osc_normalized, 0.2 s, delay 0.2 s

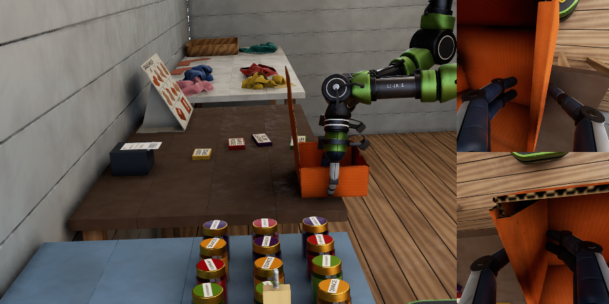R 455 -78 806, 19 -5 -98, 2 100 -4, 30, tips 0 -19 144, 12 29 146, -12 27 146. L 477 145 816, 8 -31 -95, 3 95 -30, 50, tips 0 34 145, 12 -33 147, -12 -33 147. Base. Camera 656 1639 1326, 5 -96 -27, -100 -4 -5

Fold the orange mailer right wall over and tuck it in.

[-0.005, -0.010, -0.001, 0.207, 0.002, 0.049, 0.87, 0.000, 0.008, -0.001, 0.000, -0.019, 0.000, 0.000, -0.008, -0.001, 0.000, 0.000, 0.000, 0.000, 0.000, 0.000, 0.20, 0.000, 0.000, 0.000, 0.000, 0.000, 0.000, 0.000, 0.000, 0.000, 0.000, 0.000, 0.000]
